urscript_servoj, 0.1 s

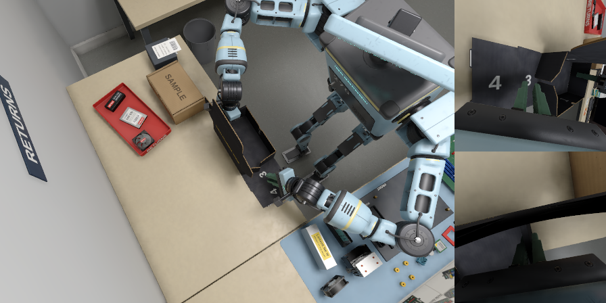R joints 120 43 -106 104 83 -74 63, 518 -213 866, 10 -1 -99, -1 -100 1, 9. L joints 98 49 -88 113 81 -43 58, 496 93 872, 22 -63 -75, -13 -78 61, 12. Torso joints 411. Base. Camera 789 270 1958, -18 -31 -94, -87 50 0
servoj([2.0865, 0.7448, -1.8569, 1.8146, 1.4529, -1.2861, 1.1017]) # right
rq_move(235) # right
servoj([1.7118, 0.8575, -1.5349, 1.9648, 1.4149, -0.7455, 1.0146]) # left
rq_move(227) # left
set_torso([0.411])
set_base([0.000, 0.000, 0.0000])

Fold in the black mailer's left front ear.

servoj([2.0882, 0.7400, -1.8604, 1.8193, 1.4417, -1.2911, 1.0693]) # right
rq_move(254) # right
servoj([1.6327, 0.7597, -1.5277, 1.9263, 1.1398, -0.6662, 1.2506]) # left
